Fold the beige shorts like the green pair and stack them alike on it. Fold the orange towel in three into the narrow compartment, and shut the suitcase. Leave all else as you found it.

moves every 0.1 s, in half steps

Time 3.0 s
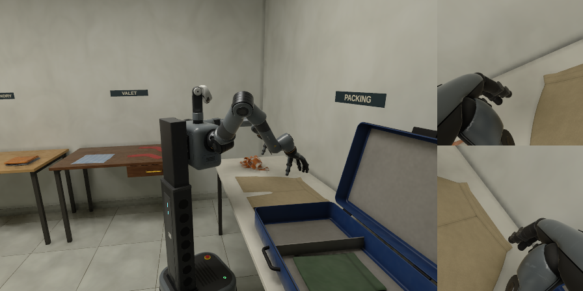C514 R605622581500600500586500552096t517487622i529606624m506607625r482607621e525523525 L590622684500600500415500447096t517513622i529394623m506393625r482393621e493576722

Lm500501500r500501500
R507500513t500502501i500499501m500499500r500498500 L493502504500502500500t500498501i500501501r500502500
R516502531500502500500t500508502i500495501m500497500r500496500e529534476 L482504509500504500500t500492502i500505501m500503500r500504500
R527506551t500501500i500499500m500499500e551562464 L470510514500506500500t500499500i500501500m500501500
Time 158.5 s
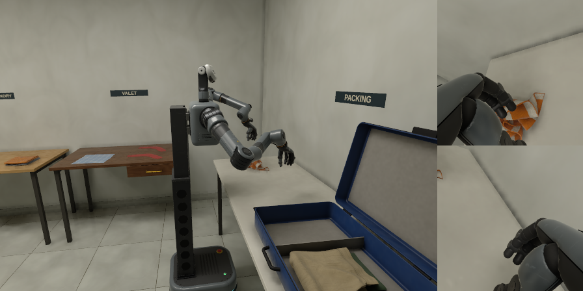C514 R598622616497600503577500564040t517518624i526575625m506575624r485575621e525586529 L562606727492599492428489431044t517484623i526423624m506423625r485423621e478521760

L486486600497490503500
L482486601497488503500t500501500i500499500m500499500
L481488596497488505500
L483488589497488503500r500499500
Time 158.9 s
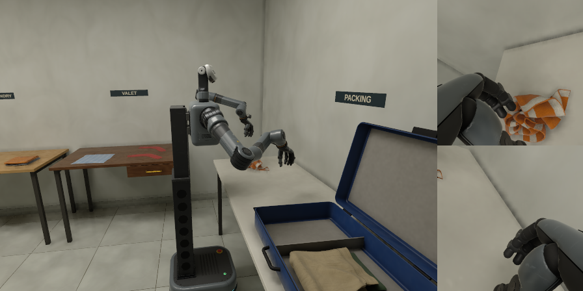C514 R598622616497600503577500564040t517518624i526575625m506575624r485575621e525586529 L559603749490599488434485426045t517484623i526422624m506422625r485422621e465523759

L488492573499490502500e472510497
L490494558499492502500
L494496533
L498500509
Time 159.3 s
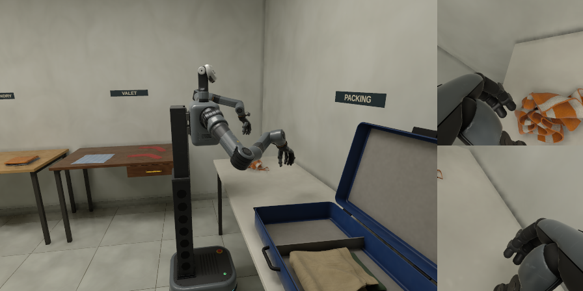C514 R598622616497600503577500564040t517518624i526575625m506575624r485575621e525586529 L557602761489598486439482423046t517484623i526422624m506422625r485421621e460524758

hold
L501498498
hold
L500500500500500498500
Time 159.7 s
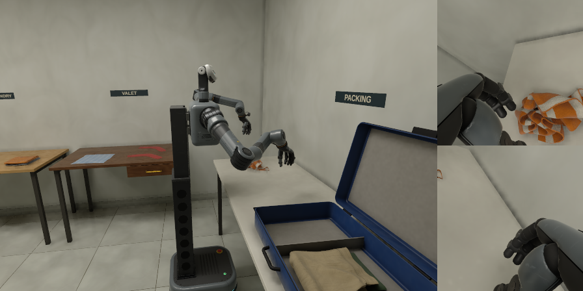C514 R599622616497600503577500564040t517518624i526575625m506575624r485575621e525586529 L557601761489598486439483423046t517485623i526422624m506422625r485421621e461524758

L503502497497498497500
L511502493496494493500
R500500500 L518504489493490489500
L523506484490488486500
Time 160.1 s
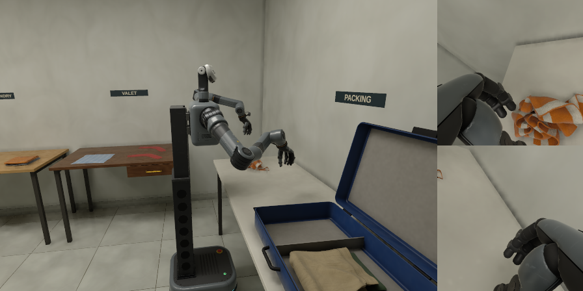C514 R598622616497600503577500564040t517518624i526575625m506575624r485575621e525586529 L559602760495598483441483421046t517485623i526422624m506422625r485421621e461524758

L528506480487484483500
L533508475482482480500
L536508470477478475500e515490500
L541508465475476473500
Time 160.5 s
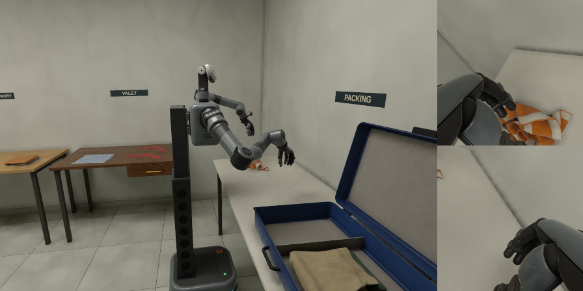C514 R598622616497600503577500564040t517518624i526575625m506575624r485575621e525586530 L567603754512595471449481416046t517485623i526422624m506422625r485421621e464523759

L542510456468474473500
L545508451462470471500
L544508447455468470500
L543506444449466470500
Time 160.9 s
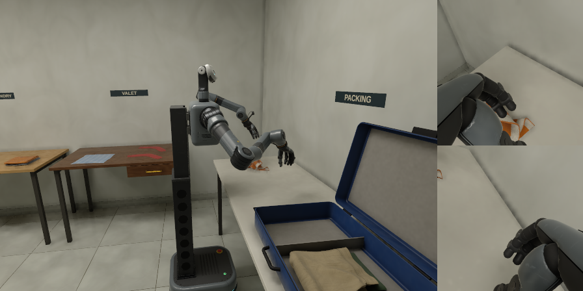C514 R599622616497600503577500564040t517518624i526575625m506575624r485575621e525586530 L577605743539579452462466414046t517485623i526422624m506422625r485421621e469523760

L540504440441462472500
L536504437435460473500e523512509
L534502438428460475500e521522509
L528500439418458479500e520524507
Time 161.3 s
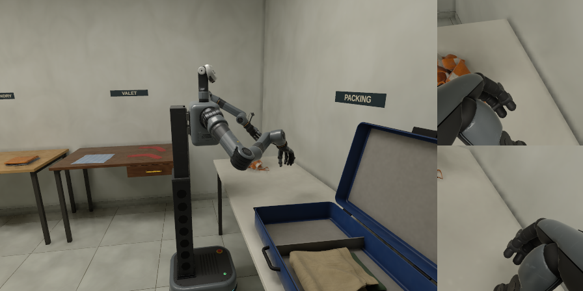C514 R598622616497600503577500564040t517518624i526575625m506575624r485575621e525586529 L586604729567542438475434429046t517485623i526422624m506422625r485421621e474526761

L522496441411456481500e518528508
L516494449407456484500e515532509
L508496457402456488500e510538508
L503494464396458489500e508538508
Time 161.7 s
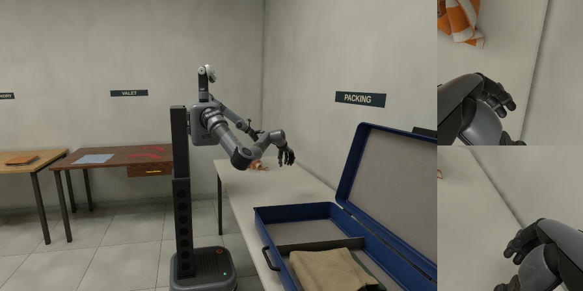C514 R599622616497600503577500564040t517518624i526575625m506575624r485575621e525586529 L591602719588493452482404480046t517485623i526422624m506422625r485421621e477532762

L492494469393460492500e501540506
L481494474389464495500e495542503
L470492481387466494500e486540503
R500498500 L468488488385466494500e482542503
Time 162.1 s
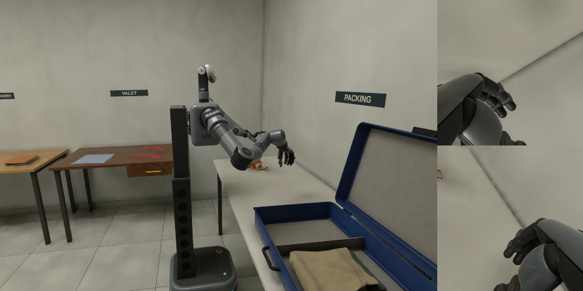C514 R599622616497600503577500564040t517518624i526575625m506575624r485575621e525586529 L588599715594467497473418551046t517485623i526422624m506422625r485421621e476541763

L476490496379466496500e482552503
L488494509377464494500e482560501
L498498523374462493500e484568496
L499504535376460492500e477572491
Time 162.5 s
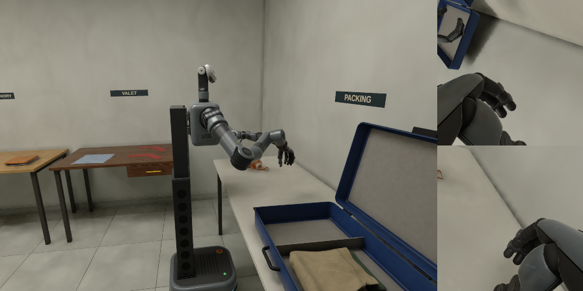C514 R599622616497600503577500564040t517518624i526575625m506575624r485575621e525586530 L584598718587485547451489586046t517485623i526422624m506422625r485421621e472553763

L495512545384460488500e472572488
L487518555391458484500e469566485
L482522560400458480500e466562482
L476526562410458478500e466556480
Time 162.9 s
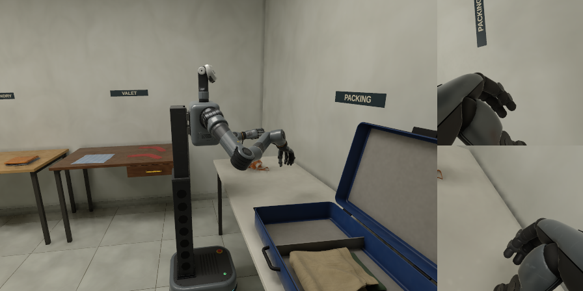C514 R599622616497600503577500564040t517518624i526575625m506575624r485575621e525586530 L581603731569527567432555548046t517485623i526422624m506422625r485421621e466567760

L470528561420458477500e465550478
L466528560428458477500
L463528557439462478500
L463528551449464478500
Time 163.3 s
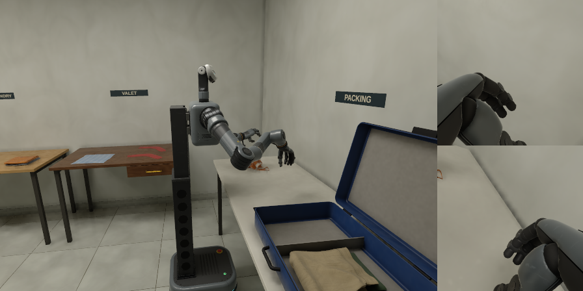C514 R599622616497600503577500564040t517518624i526575625m506575624r485575621e525586530 L574610744556553563438578490046t517485623i526422624m506422625r485421621e458575756

L464526544460468479500
L470522535467472484500e481520484
L474518527474476488500
L481512521483482490500
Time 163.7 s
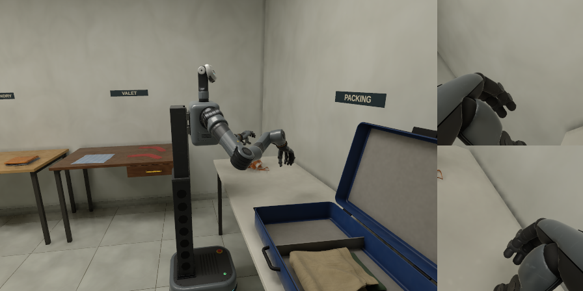C514 R599622616497600503577500564040t517518624i526575625m506575624r485575621e525586530 L567615752551563559453578457046t517485623i526422624m506422625r485421621e453580752

R500500498 L485508514490488492500
L493504506
hold
L500500500
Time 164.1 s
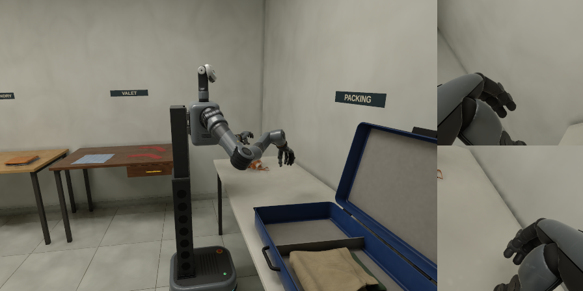C514 R598622616497600503577500564040t517518624i526575625m506575624r485575621e525586529 L565617754550564559459577451046t517485623i526422624m506422625r485421621e451582751

hold
R500500502
L500508502498500500500t500499500i500501500m500501500r500501500
L503522505
L506538509
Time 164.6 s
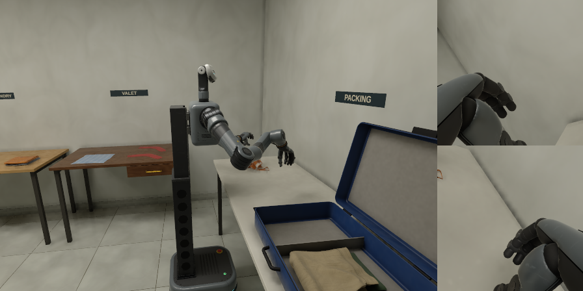C514 R598622616497600503577500564040t517518624i526575625m506575624r485575621e525586530 L565620755550564558458576451045t517484623i526423624m506423625r485422621e452582750

L509550510r500501500e513518495
L509558512m500501500r500501500e517520494
L510564514e518524489
L512562514t500498500i500501500r500501500e517526487
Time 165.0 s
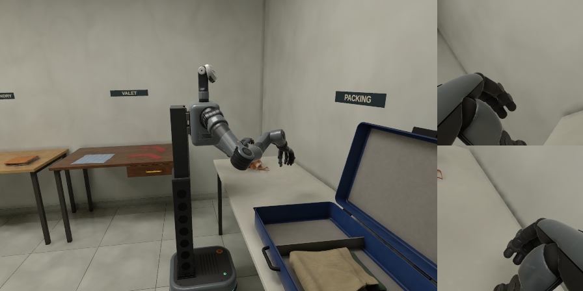C514 R599622616497600503577500564040t517518624i526575625m506575624r485575621e525586530 L567633757550564558458576451044t517484623i526423624m506423625r485423621e455587749

L509560512t500494500i500503500m500502500e517524487
L509552510t500498500i500501500m500501500r500501500
L506544509t500501500
L504530507t500502500
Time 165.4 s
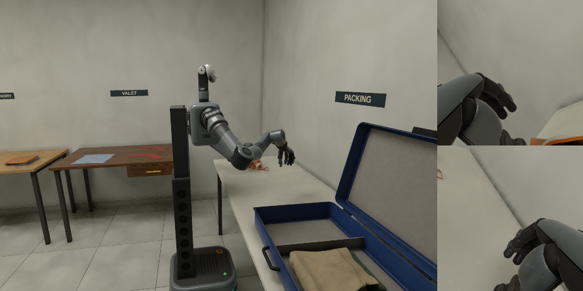C514 R599622616497600503577500564040t517518624i526575625m506575624r485575621e525586530 L569644759550565558458576451041t517482623i526424624m506425625r485424621e458592746

hold
L500502500
hold
hold
L503502503
